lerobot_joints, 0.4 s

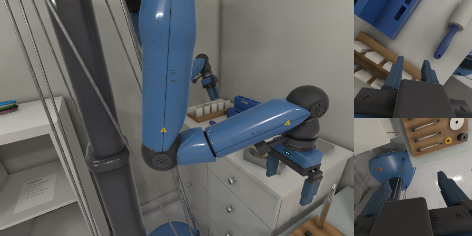R joints 18 -17 129 0 -112 -18, 305 -290 132, 0 0 -100, 0 -100 0, 94. L joints 32 11 99 23 -108 -82, 476 365 145, 20 -31 -93, -84 -54 0, 37. Torso joints 845. Base. Camera -62 -545 512, 28 86 -42, 94 -34 -7
{"right_j1.pos": 18.4, "right_j2.pos": -17.2, "right_j3.pos": 129.1, "right_j4.pos": 0.1, "right_j5.pos": -112.0, "right_j6.pos": -18.4, "right_grip.pos": 100, "left_j1.pos": 32.0, "left_j2.pos": 10.7, "left_j3.pos": 99.2, "left_j4.pos": 23.1, "left_j5.pos": -108.3, "left_j6.pos": -81.6, "left_grip.pos": 40, "t1.pos": 845.0, "forward.pos": 0.0, "left.pos": 0.0, "turn_left.pos": 0.0}

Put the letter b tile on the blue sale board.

{"right_j1.pos": 18.5, "right_j2.pos": -17.2, "right_j3.pos": 129.1, "right_j4.pos": 0.0, "right_j5.pos": -111.9, "right_j6.pos": -18.5, "right_grip.pos": 100, "left_j1.pos": 42.0, "left_j2.pos": 18.4, "left_j3.pos": 84.9, "left_j4.pos": 25.1, "left_j5.pos": -109.8, "left_j6.pos": -101.1, "left_grip.pos": 40, "t1.pos": 845.0, "forward.pos": 0.1, "left.pos": 0.1, "turn_left.pos": 0.0}
